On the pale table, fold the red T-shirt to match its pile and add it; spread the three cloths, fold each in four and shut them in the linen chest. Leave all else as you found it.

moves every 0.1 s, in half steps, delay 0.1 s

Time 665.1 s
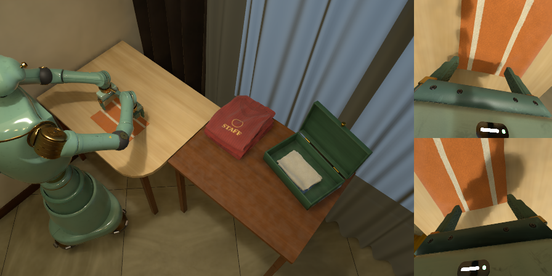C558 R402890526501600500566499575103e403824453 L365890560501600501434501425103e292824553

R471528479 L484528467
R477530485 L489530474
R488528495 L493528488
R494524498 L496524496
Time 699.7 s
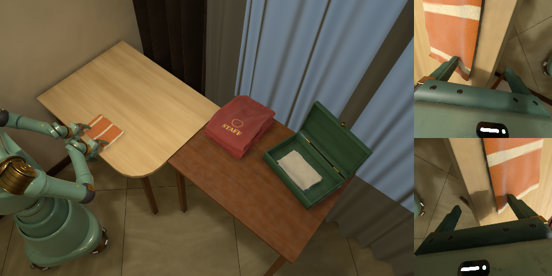C558 R358908490536584541556445562105e366851402 L329908517536584541444555438105e238853508

R492500490 L492500490
R485500483 L485500483
R479500477 L481500479
R479500475 L479500477e484502497
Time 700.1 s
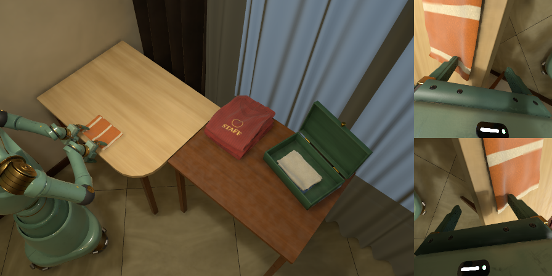C558 R355908487536584541556445562105e365852399 L326908514536584541444555438105e236854507

R479500475 L479500475
R479502475 L479500475
R479502475 L479500477
R479500475 L479500477
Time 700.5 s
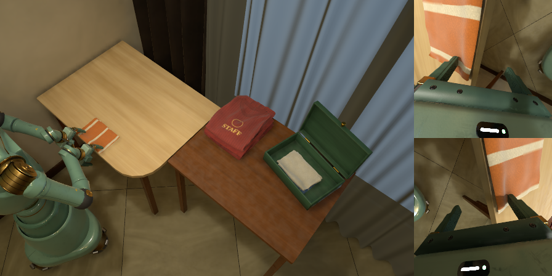C558 R351908482536584541556445562105e364853396 L322908509536584540444554438105e233854506

R479500477 L481500479
R483500481 L485500483
R489500486 L489500488
R494500494
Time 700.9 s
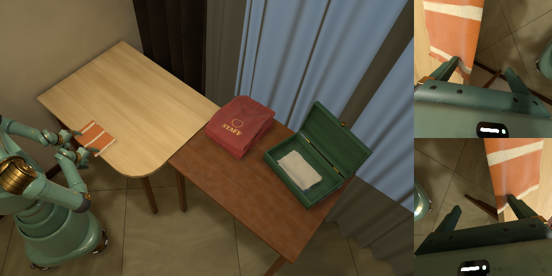C558 R347908478536584541556445563105e362854392 L318907505536584541444554438105e229855504

L498500498
L500500498
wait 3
R500502498
Re506496504
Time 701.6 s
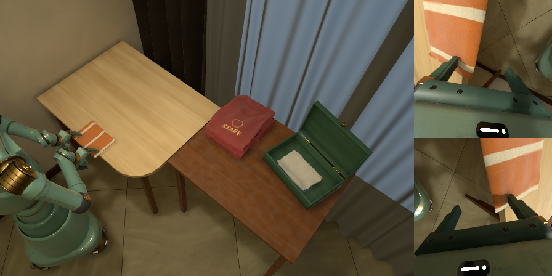C558 R347908477536584541556445563105e362854392 L318908505536584541444554438105e229855504

hold
hold
hold
R504498504504500496494 L504498504504500496494
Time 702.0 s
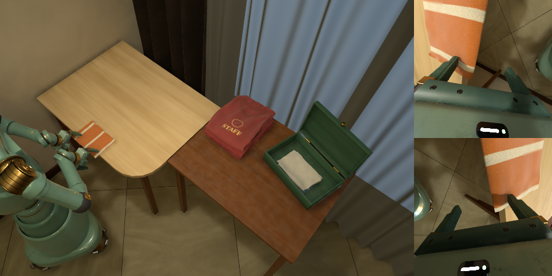C558 R347908477536584541556445562105e362854392 L318908505536584541444554437105e229855504

R508494510510500492477 L508494510510500492477
R513490515515500487500 L515492517517500485500
R517492519519500483487 L517494519521498481487
R521490523523500479500 L519492523523498479500
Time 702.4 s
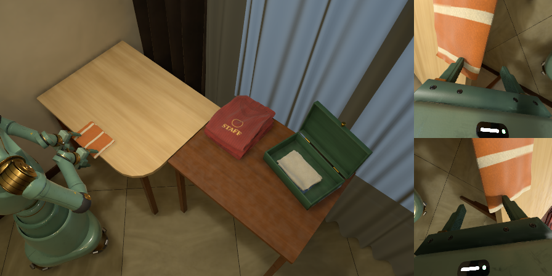C558 R349907479541578547552438558082e362854392 L320907507541578546448562442082e229855504

R521494523523500479488 L519494523523500479488
R517492521521498483500 L519492521521500483500
R515490519515500487488 L517492517515500487488
R511490512510500492500 L511488512510502492500
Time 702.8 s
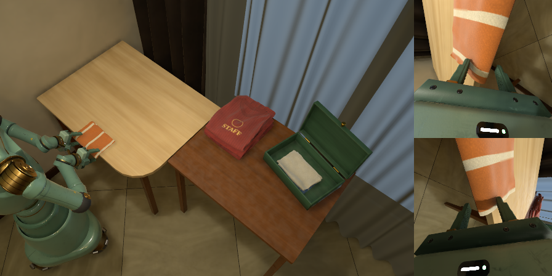C558 R353905484551563558542422547057e362854392 L324905512551563559458578453057e229855503

R504488506506500496486 L504486506506500496486e500496510
R498486498 L498486500502500498500
R496486494500500498490 L496486496500500498490
R496488494500500500490 L496488494500500500490
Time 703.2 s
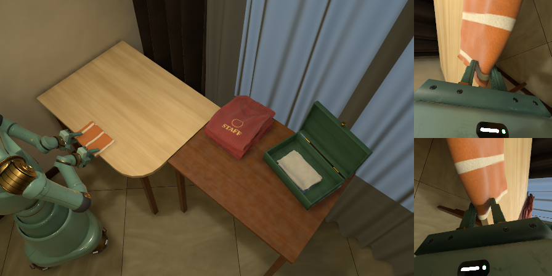C558 R354903486554558561538418543031e362854393 L325903513554558561462582457032e229855504

R496490494500500500490 L496490496500500500490
R494494492500500500490 L494496494500500500490
R494500492500500500493 L494498492500500500493
R496502494500500500493 L494502492500500500493
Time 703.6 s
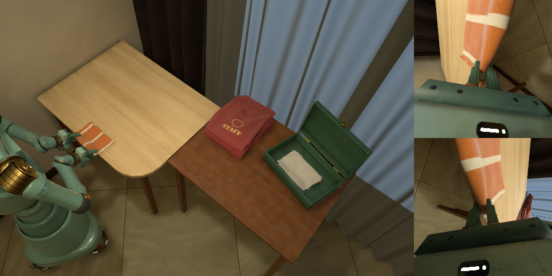C558 R353901484554558561538418543014e362854391 L324901512554557561462582457013e228855504

R496502496500500500493 L496502496500500500493
L498502498500500500493
L500502498500500500493
L500500500
